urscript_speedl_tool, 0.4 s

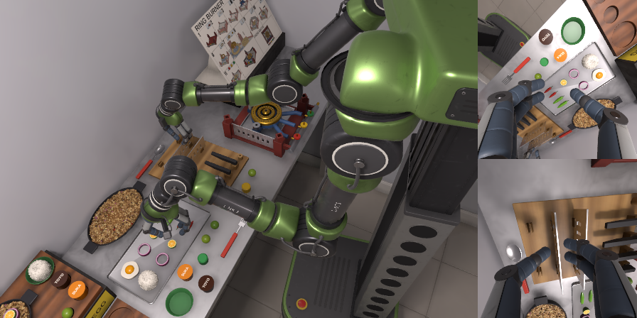R -307 1070 901, 14 99 -7, 87 -16 -48, 20, tips 0 -19 145, 12 18 146, -12 18 146. L -268 938 471, 0 100 0, -96 0 -26, 39, tips 0 28 145, 12 -28 146, -12 -27 147. Base. Camera 2011, -7 80 59, 100 9 0

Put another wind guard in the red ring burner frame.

speedl(in_tool([0.003, 0.002, 0.009, -0.02, 0.00, 0.00]), a=5) # right
rq_move(215) # right
set_thumb([0.000, 0.000, 0.000]) # right
set_index([0.000, 0.000, 0.000]) # right
set_middle([0.000, 0.000, 0.000]) # right
speedl(in_tool([0.000, 0.000, 0.000, 0.00, 0.00, 0.00]), a=5) # left
rq_move(177) # left
set_thumb([0.000, 0.000, 0.000]) # left
set_index([0.000, 0.000, 0.000]) # left
set_middle([0.000, 0.000, 0.000]) # left
set_base([0.000, 0.000, 0.000])
